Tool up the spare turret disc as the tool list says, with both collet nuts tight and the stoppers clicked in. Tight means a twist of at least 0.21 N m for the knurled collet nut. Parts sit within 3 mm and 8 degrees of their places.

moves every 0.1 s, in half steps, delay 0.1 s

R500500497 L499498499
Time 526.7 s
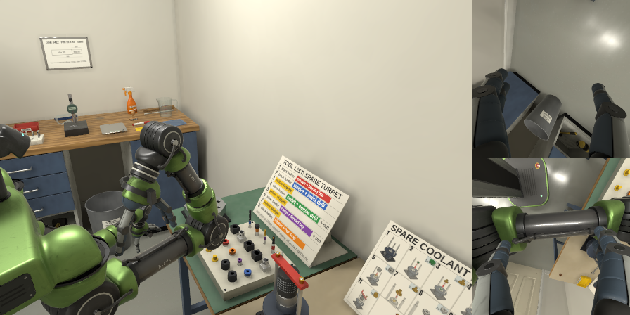C523 R445621411500600500563500578126t500425646i512574647m488574647e477644449 L383768599515588545441545433126t500575645i512426647m488426647e354706504

R500494497 L499492499
R500480497e500484500 L499478499e501480501
R500460497e500466500 L500460497e501462501
R498446496e500450500 L500444497e501446501
R498442496e500446500 L500440497e501442501
R500446497e500452500 L500444497e502442504
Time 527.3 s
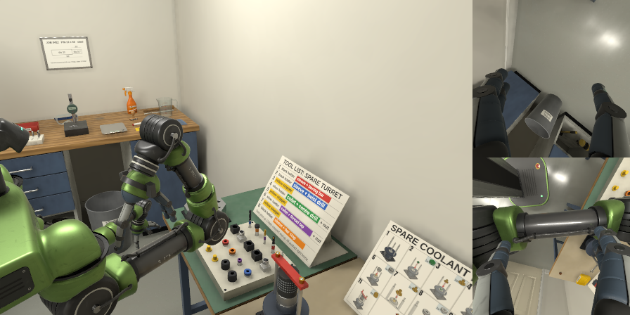C523 R445614410500600500563500578126t500425646i512574647m488574647e477637449 L383762598515588545441545433126t500575645i512426647m488426647e354699504

R499460499e499466499 L499460499e502450504
hold
R499494499
hold
L501496499
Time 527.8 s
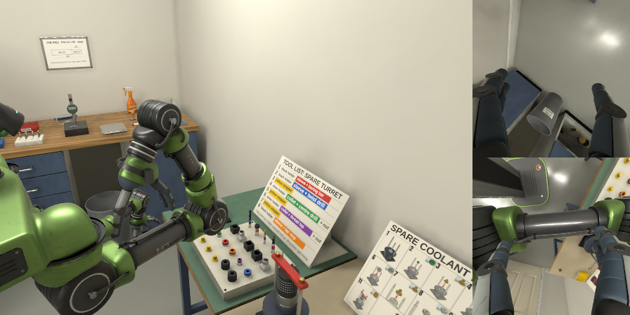C523 R445609411500600500563500578126t500425646i512574647m488574647e477632449 L383756598515588545441545433126t500575645i512426647m488426647e354693504

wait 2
R500498497
R500494497 L499492499
R500486497e501490499 L499486499e500484503
R498478496e500482500 L499476499e500474503
R498470496e500474500 L500468497e503464503
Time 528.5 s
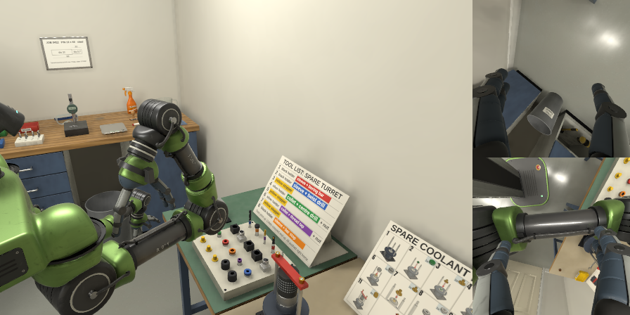C523 R445607411500600500563500578126t500425646i512574647m488574647e477630449 L383755599515588545441545433126t500575645i512426647m488426647e354692504

R498462496e500468500 L500460497e503458503
R500454497e500460500 L500452497e503452503
R500446497e500450500 L499444499e502446504
R500440497e500444500 L499438499e500444503
R500434497e500438500 L499434499e501444501
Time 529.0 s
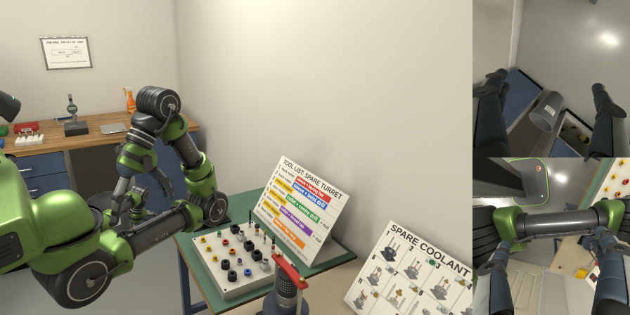C523 R445598411500600500563500578126t500425646i512574647m488574647e477620449 L383746599515588545441545433126t500575645i512426647m488426647e354683504

R500438497e500444500 L500438497e501444501
R500442497e500446500 L500440497e503444503
R500446497e500450500 L500444497e503444503
R500446497e500450500 L500444500e502444504
R499448499e500454500 L499446499e502444504
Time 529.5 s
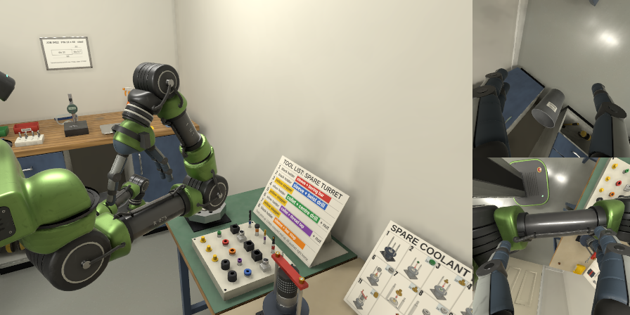C523 R445586411500600500563500578126t500425646i512574647m488574647e477608449 L383733598515588545441545433126t500575645i512426647m488426647e354672504

R497448497e500452500 L499446499e502444504
R497450497e500454500 L500448497e503444503
R498446496e500452500 L500444497e503444503
R500448497e500452500 L500446497e503444503
R500448497e500452500 L500446497e502444504
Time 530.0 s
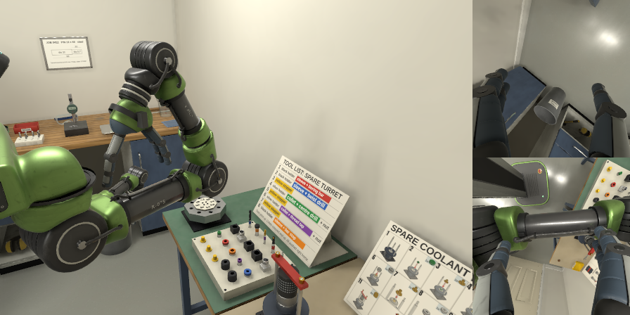C523 R445575411500600500563500578126t500425646i512574647m488574647e477597449 L383722598515588545441545433126t500575645i512426647m488426647e354661504

R500450497e500454500 L499448499e502444504
R500448497e500454500 L499446499e502444504
R500444497e500448500 L499442499e502444504
R498444496e500448500 L500442497e503444503
R498446496e500450500 L500444497e503444503
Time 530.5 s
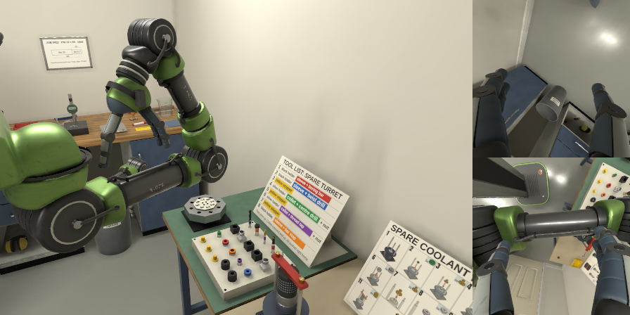C523 R445564411500600500563500578126t500425646i512574647m488574647e477586449 L383711599515588545441545433126t500575645i512426647m488426647e354650504

R498448496e500452500 L500446497e503444503
R500448497e500452500 L500446497e502444504
R500448497e500452500 L500446497e502444504
R500448497e500452500 L499446499e502444504
R500448497e500452500 L499446499e502444504
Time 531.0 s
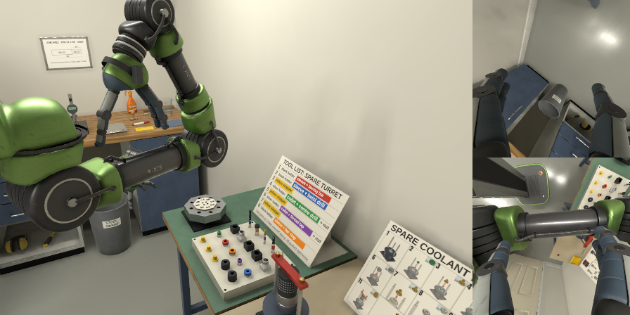C523 R445553411500600500563500578126t500425646i512574647m488574647e477575449 L383700598515588545441545433126t500575645i512426647m488426647e354639504

R498448496e500452500 L499446499e502444504
R498448496e500454500 L500448497e502444504
R498450496e500454500 L500448497e503444503
R500448497e500452500 L500446497e503444503
R500448497e500454500 L500446497e502444504
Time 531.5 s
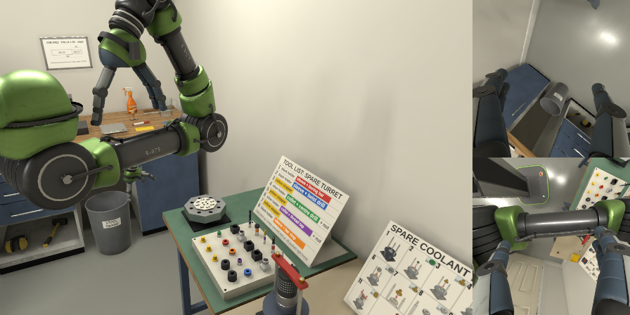C523 R445543411500600500563500578126t500425646i512574647m488574647e477565449 L383690599515588545441545433126t500575645i512426647m488426647e354629504

R500446497e500450500 L500444497e502444504
R498448496e500454500 L500448497e502444504
R498448496e500454500 L500446497e502444504
R498448496e500454500 L499448499e502444504
R500450497e500454500 L499446499e502444504
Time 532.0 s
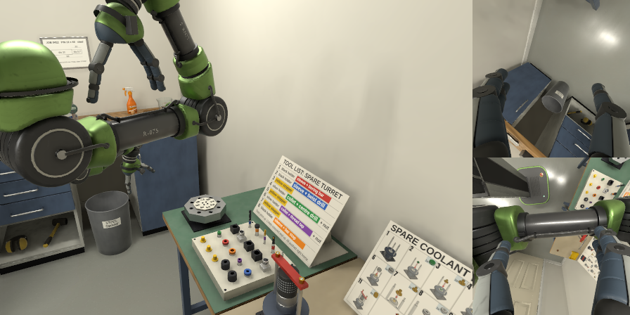C523 R445531411500600500563500578126t500425646i512574647m488574647e477554449 L383678599515588545441545433126t500575645i512426647m488426647e354618504

R500448497e500454500 L499446499e502444504
R500448497e500454500 L500446497e502444504
R498448496e500452500 L500446497e503444503
R498448496e500454500 L500446497e503444503
R498448496e500454500 L498446496e502444504
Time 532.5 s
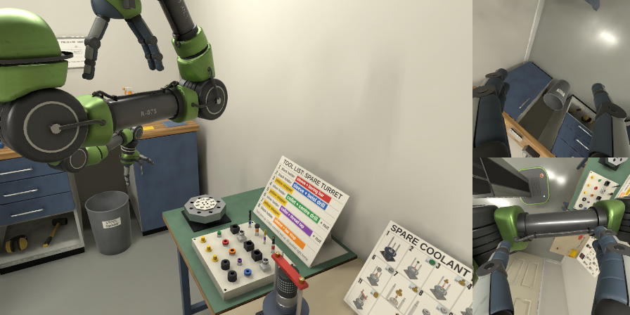C523 R445521411500600500563500578126t500425646i512574647m488574647e477543449 L383668599515588545441545433126t500575645i512426647m488426647e354607504

R500448497e500454500 L498446496e502442504
R500452497e499456499 L498450496e502440504
R500458497e499462499 L500456497e503440506
R498464496e499470499 L500464497e503450506
R498472496 L500472497e503464506
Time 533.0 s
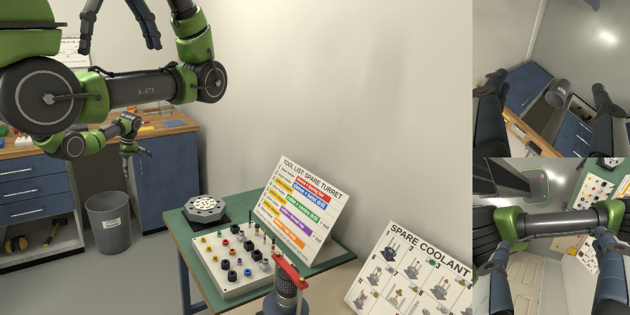C523 R445511411500600500563500578126t500425646i512574647m488574647e477534449 L383658599515588545441545433126t500575645i512426647m488426647e354596504

R498482496 L500480497e502478504
hold
hold
hold
L500496497t500499500i500501500m500501500
L508496491503508500500t500491500i500509500m500509500
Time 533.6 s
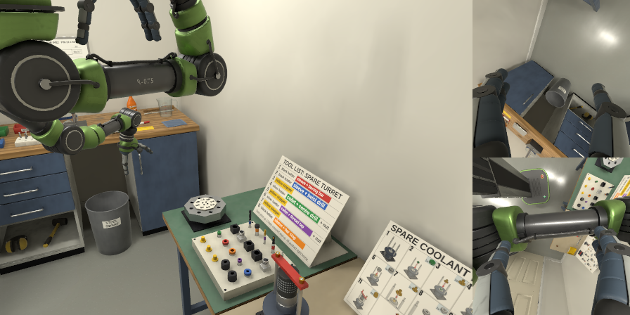C523 R445509411500600500563500578126t500425646i512574647m488574647e477532449 L383656599515588545441545433126t500575645i512426647m488426647e354594504

L519498480503516500500t500488500i500512500m500512500
L537500464504528501500t500489500i500511500m500511500
L551498452507538501500t500489500i500511500m500511500
R500498497 L559500441509546503500t500489500i500511500m500511500
L559500435507550504500t500489500i500511500m500511500
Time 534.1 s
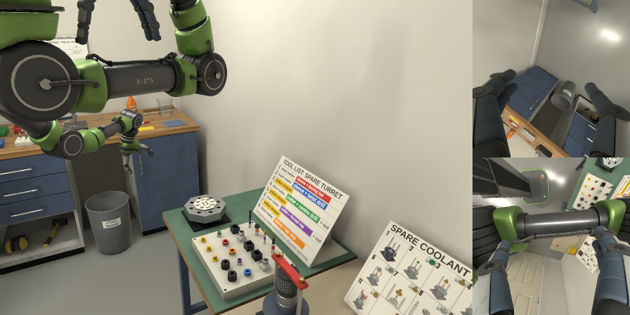C523 R445509411500600500563500578126t500425646i512574647m488574647e477532449 L390656593522587545431546445102t500560646i512441647m488441647e354599497

L555502431507550507500t500489500i500511500m500511500
L551502429507550507500t500489500i500511500m500511500
L546504425506550508500t500489500i500511500m500511500
L543504423504550507500t500489500i500511500m500511500
L538506423503548508500t500489500i500512500m500512500
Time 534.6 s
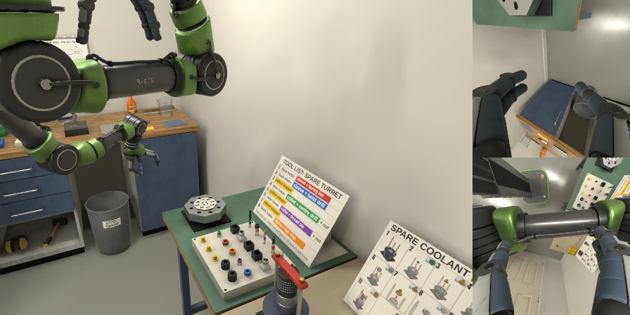C523 R445508411500600500563500578126t500425646i512574647m488574647e477532449 L401657579533586539414544475069t500544646i512457647m488457647e354606485

L535506420502548510500t500488500i500512500m500512500
L531506419503548511500t500488500i500512500m500512500
L526506417502548513500t500487500i500513500m500513500
L521508417502548513500t500488500i500513500m500513500
L515508418502548513500t500491497i500507498m500507498
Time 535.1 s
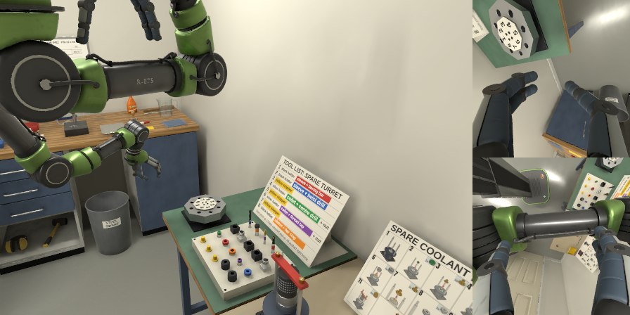C523 R445508411500600500563500578126t500425646i512574647m488574647e477532449 L408659560538589526408537511031t500524646i512476647m488476647e352611474

L509508418502548516500t500496500i500503500m500503500
L507506418502548516500t500493498i500505499m500505499
L504506418500548517500t500485495i500512497m500512497
L500508419500548517500t500498499i500502499m500502499
L494508420502546518500t500504502i500498501m500498501
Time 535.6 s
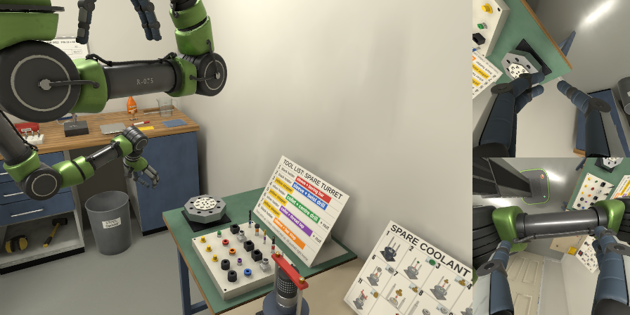C523 R445508411500600500563500578126t500425646i512574647m488574647e477532449 L410660545535592515412527540009t500512643i512486645m488486645e348615464

L490508421500546520500
L485508423500546520500
L481508424499546521500
L477508426499546521500t500501500
L474506428501544523500
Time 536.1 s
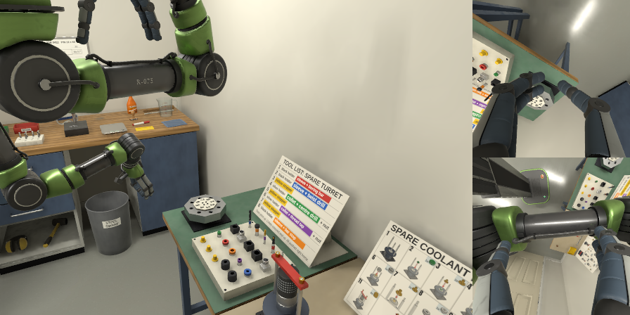C523 R446508411500600500563500578126t500425646i512574647m488574647e477532449 L407662529525597506427515567020t500519646i512482647m488482647e342617455

L469506431501544523500
L467504433501544523500
L463504437499544524500
L463502440499542524500
L466502451499536521500
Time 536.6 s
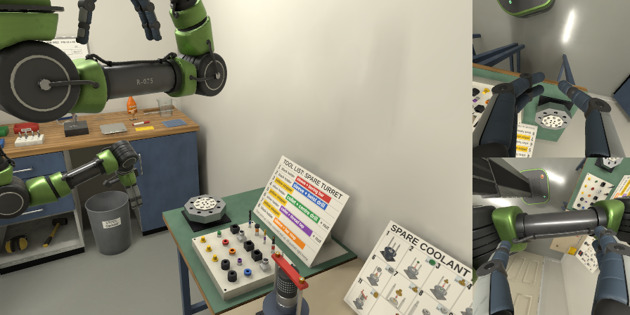C523 R446508411500600500563500578126t500425646i512574647m488574647e477532449 L400664515509600500450504587021t500520646i512482647m488482647e334618447

L471500464500526517500
L481500479502516510500
hold
hold
hold
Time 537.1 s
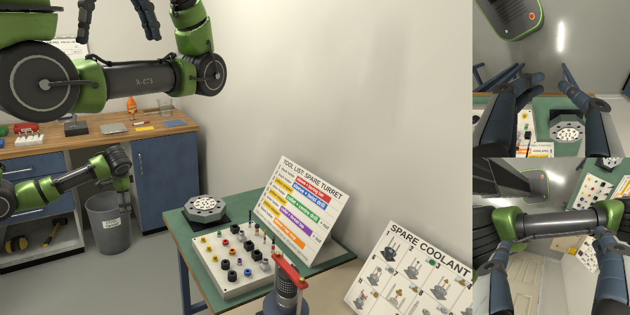C523 R446508411500600500563500578126t500425646i512574647m488574647e477532449 L395664509500600501464499593021t500520646i512482647m488482647e330618445

hold
hold
L498498496
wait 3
B500500499
B503497492
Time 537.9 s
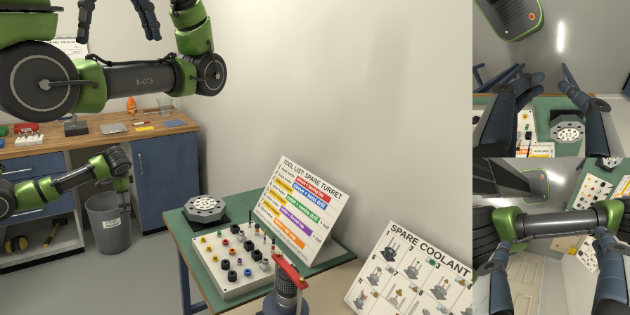C523 R446508411500600500563500578126t500425646i512574647m488574647e477532449 L395664509500600501464499593021t500520646i512482647m488482647e330618445

B509491477
B516484461
B522478446
B526473435
B528470428
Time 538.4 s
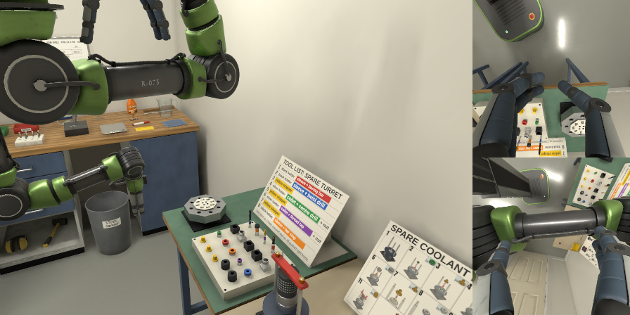C523 R455508402500600500572500570126t500425646i512574647m488574647e496532432 L418664505501600500476500597021t500520646i512482647m488482647e350618450

B528469426
L494496494500500500500 B527470428
L490496496 B525473434
B522478444
B516484457
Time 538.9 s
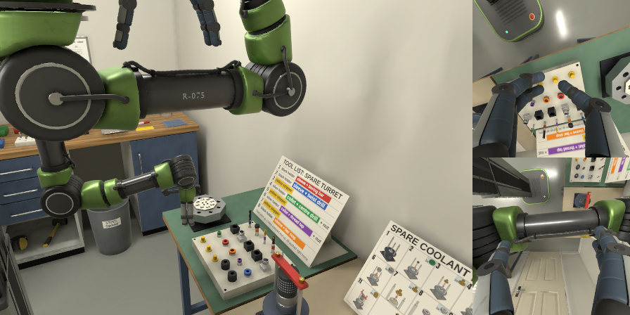C523 R476509377500600500587500550126t500425646i512574647m488574647e520531400 L465664487500600500501500600021t500520646i512482647m488482647e382618451

B510490473
hold
hold
hold
hold
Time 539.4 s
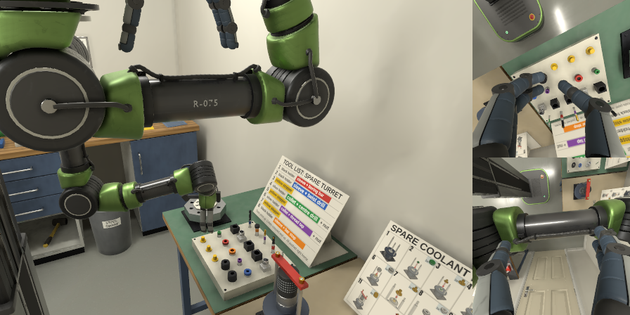C523 R479508371500600500590500544126t500425646i512574647m488574647e523532393 L475664481500600500507500600021t500520646i512482647m488482647e388618451

hold
hold
hold
hold
hold
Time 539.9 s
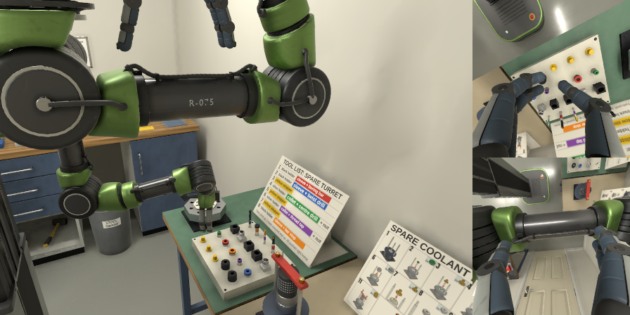C523 R479509371500600500590500544126t500425646i512574647m488574647e523532393 L475664481500600500507500600021t500520646i512482647m488482647e389618451

R492498500
hold
hold
hold
B502500500
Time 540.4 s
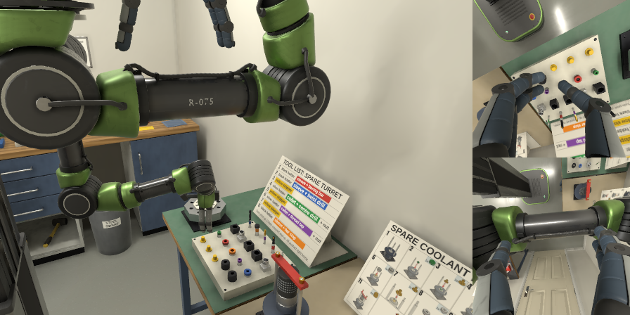C523 R479508371500600500590500544126t500425646i512574647m488574647e523532393 L475664481500600500507500600021t500520646i512482647m488482647e389618451

B509500500
B518500500
B523500500
B519500500
hold
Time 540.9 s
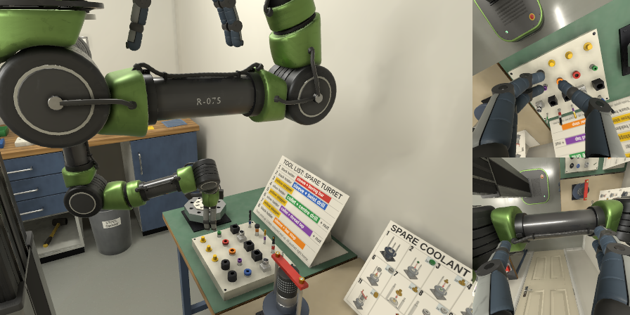C523 R486509375500600500590500544126t500425646i512574647m488574647e530532396 L482664485500600500507500600021t500520646i512482647m488482647e396618454

hold
hold
hold
hold
hold
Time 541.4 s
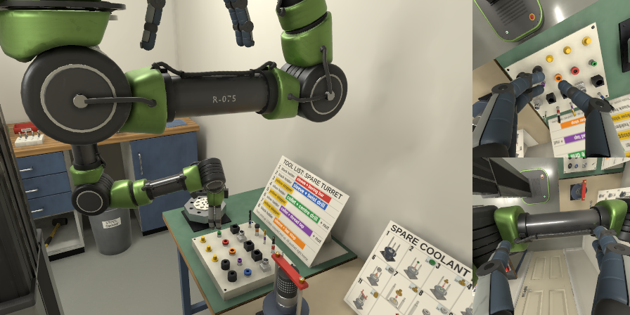C523 R484508373500600500590499544126t500425646i512574647m488574647e531531396 L481663484500600501507499600021t500520646i512482647m488482647e395618454

hold
hold
hold
hold
hold
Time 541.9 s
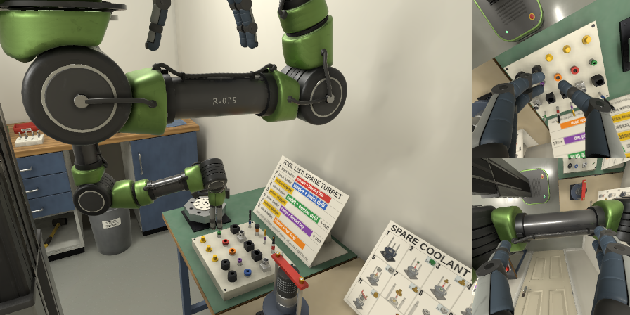C523 R487509375499600500590501544126t500425646i512574647m488574647e531532396 L483664485500600500507500600021t500520646i512482647m488482647e396618454

hold
hold
L497512500
L494530500
L486560498500498500500
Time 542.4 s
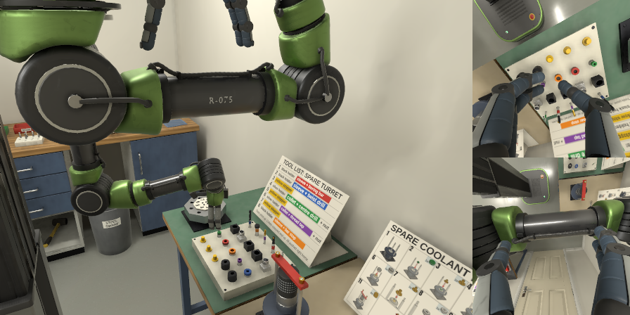C523 R486508375500600500590500544126t500425646i512574647m488574647e531532396 L482665485500600500507500600021t500520646i512482647m488482647e395618454

L482588496
L482608496
L486614498
L491600497
L496578499
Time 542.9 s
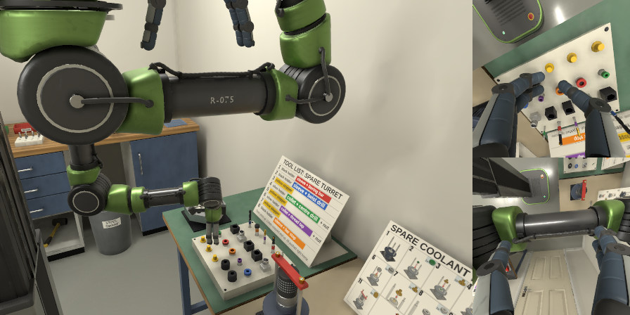C523 R486508374500600500590500544126t500425646i512574647m488574647e531532396 L479684484500600500506500600021t500520646i512482647m488482647e394618454

L499550499
L499528499
hold
hold
L497500500
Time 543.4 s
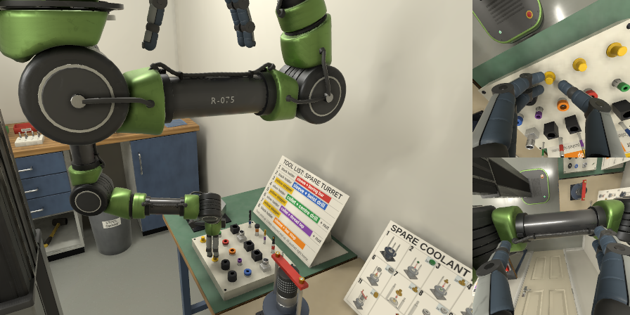C523 R486508375500600500590500544126t500425646i512574647m488574647e531532396 L479693484500600500506500600021t500520646i512482647m488482647e395618454

hold
hold
hold
hold
L501506499
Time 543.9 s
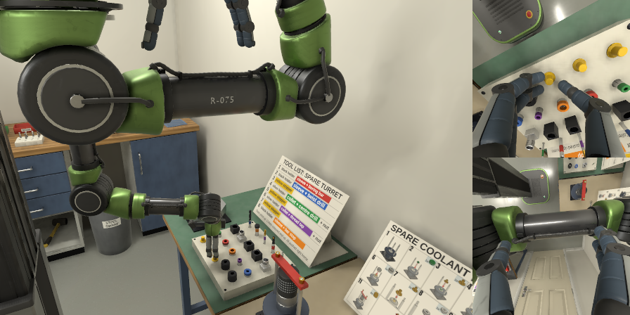C523 R486508375500600500590500544126t500425646i512574647m488574647e531532396 L479693484500600500506500600021t500520646i512482647m488482647e395618454

L503516500t500496500i500504500m500504500
L503524500t500495500i500505500m500505500
L501524499t500495500i500505500m500505500
L499518499499498499500t500495500i500505500m500505500
Lt500495500i500505500m500505500
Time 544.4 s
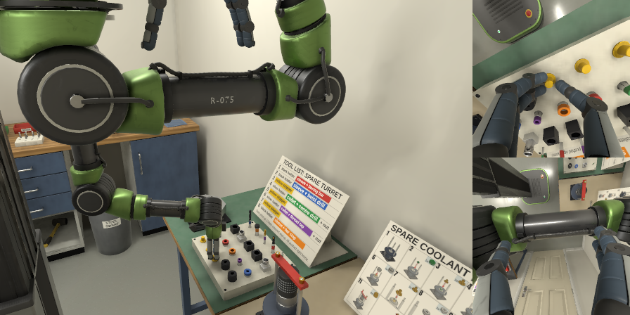C523 R486508375500600500590500544126t500425646i512574647m488574647e531532396 L480697484500600500506500600010t500514646i512487647m488487647e396618454

Lt500495500i500505500m500505500
L499498499500500500500t500495500i500506500m500506500
Lt500498499i500502499m500502499
Lt500493496i500505497m500505497
Lt500488494i500508496m500508496
Lt500487494i500510496m500509496
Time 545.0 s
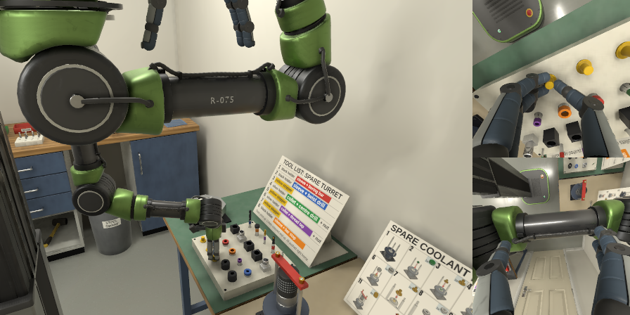C523 R486508375500600500590500544126t500425646i512574647m488574647e531532396 L480698484500600500506500600003t500511645i512490647m488490646e396618454

L499488501i500510496m500509496
L497472503
L490448516m500510496
L484430534499498501500
L470428563497496500500
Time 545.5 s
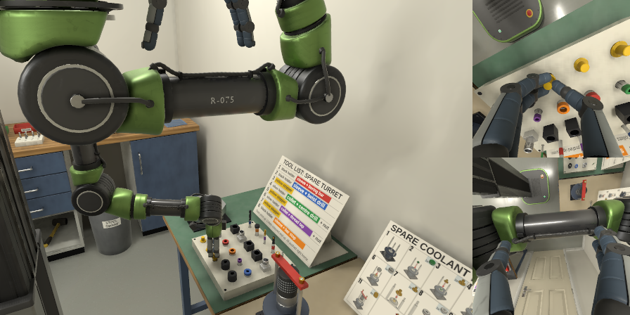C523 R486508375500600500590500544126t500425646i512574647m488574647e531532396 L480692485500600500506500600000t500508644i512491646m488490646e394618454

L461434590496494502500
L450450610496492502500
L448462619497492503500
L445472624497492503500
L445480624497492503500
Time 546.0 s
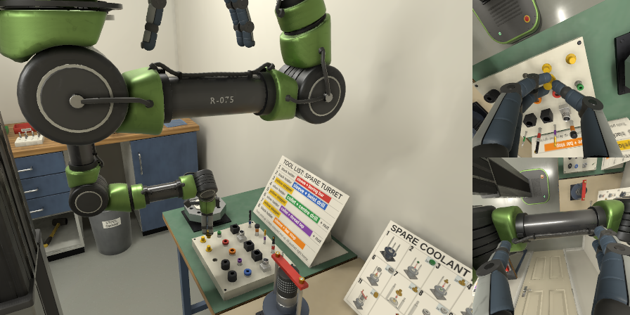C523 R486508375500600500590500544126t500425646i512574647m488574647e531532396 L471681505499600496501504600000t500508644i512491646m488490646e394618453

L445486624497492500500
L445490624497492500500
L444494626497492500500
L445496627497492503500
L444502626497490503500
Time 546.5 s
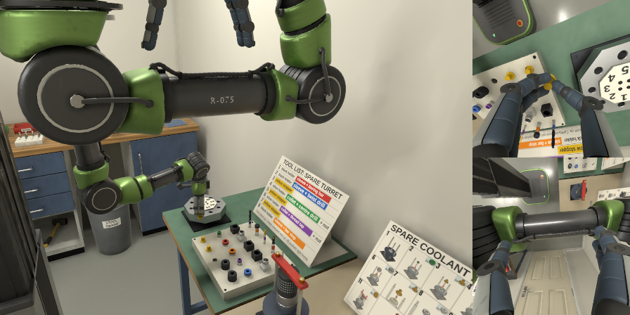C523 R486508375500600500590500544126t500425646i512574647m488574647e531532396 L459678534499600492495508600000t500508644i512491646m488490646e401618458

L445508624497492503500
L448514616497492500500
L454518603499494501500
L465522574499494501500
L478526546
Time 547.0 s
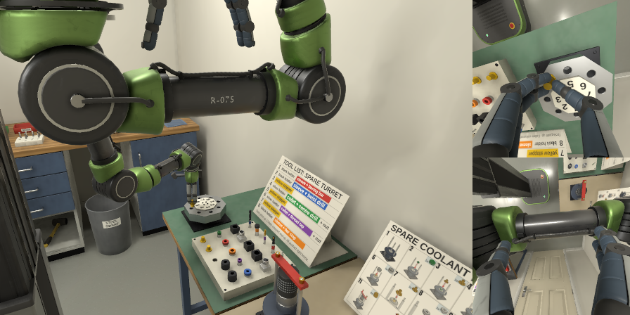C523 R486508375500600500590500544126t500425646i512574647m488574647e531532396 L450681556498599490489510599000t500508644i512491646m488490646e408616472

L489524520
L496518504
hold
hold
L499500499
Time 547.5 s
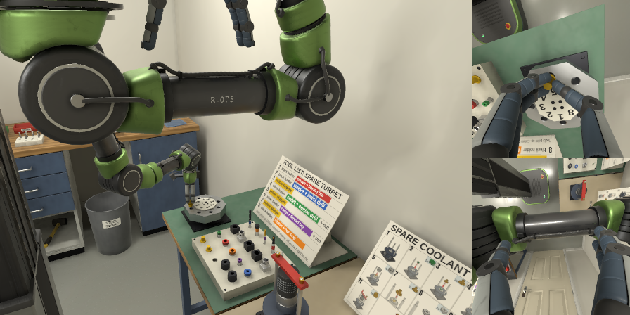C523 R486508375500600500590500544126t500425646i512574647m488574647e531532396 L449685560498599489488510599000t500508644i512491646m488490646e409615474

hold
hold
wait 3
L500496497
hold
hold
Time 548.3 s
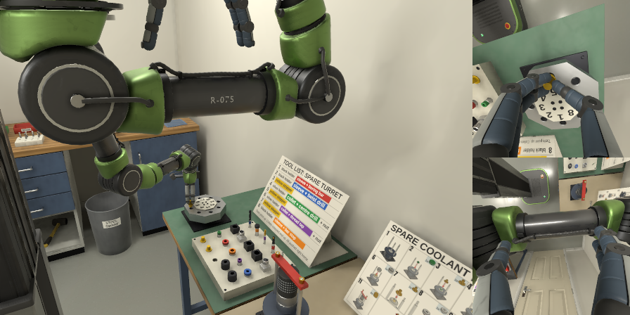C523 R486508375500600500590500544126t500425646i512574647m488574647e531532396 L449685560498599490488510599000t500508644i512491646m488490646e409615474

hold
L499500499500500497500
L500502500500500494500
L500504500498500493500
L500506500498500493500
L499510499
